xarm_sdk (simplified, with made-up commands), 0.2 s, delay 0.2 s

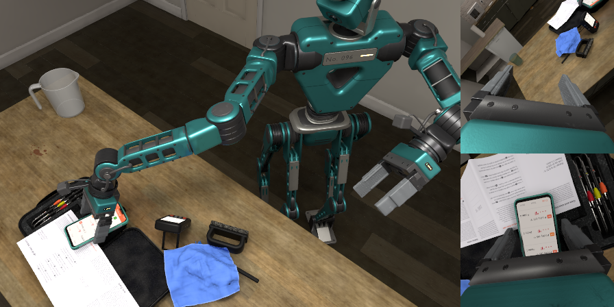R 390 -760 69, 18 -42 -89, -92 -40 0, 94. L 575 -133 313, 34 -80 -50, -80 4 -60, 94. Camera 948 -461 946, -64 8 -76, 15 99 -2
right.set_servo_cartesian([390.5, -760.4, 68.8, -179.7, -27.0, -66.7])
right.set_gripper_position(850)
left.set_servo_cartesian([574.6, -133.3, 313.2, -129.5, -38.6, -129.7])
left.set_gripper_position(850)

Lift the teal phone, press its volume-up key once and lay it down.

right.set_servo_cartesian([385.3, -749.8, 93.0, -179.7, -27.0, -66.8])
left.set_servo_cartesian([574.5, -133.2, 313.5, -129.6, -38.6, -129.7])
